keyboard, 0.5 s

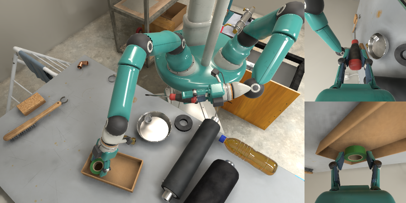R -206 782 246, -39 87 -29, 58 -1 -81, 61. L 130 616 450, -97 26 1, 26 96 8, 29. Camera 814, 0 82 57, 100 0 0

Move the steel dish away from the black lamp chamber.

R> f7 w1 z15 L> x28
